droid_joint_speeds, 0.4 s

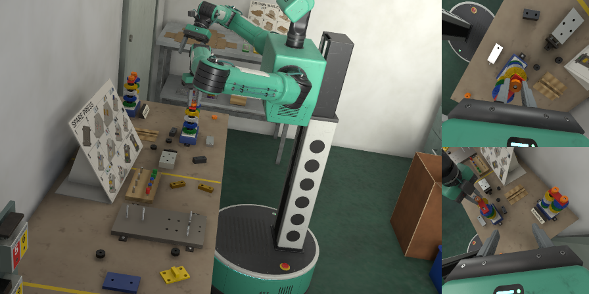R joints 100 59 -77 130 -80 69 15, 473 -141 1102, 29 50 -82, 86 -51 0, 73. L joints 106 36 -99 126 -80 83 -159, 429 101 975, 0 0 -100, 92 38 0, 25. Torso joints 579. Base. Camera 488 2007 1771, -9 -89 -46, -99 3 15

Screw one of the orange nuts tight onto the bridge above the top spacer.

[0.00, 0.00, 0.00, 0.00, 0.00, 0.00, 0.00, 0.34, 0.00, 0.00, 0.00, 0.00, 0.00, 0.00, -0.01, 0.67, 0.000, 0.000, 0.000, 0.000]
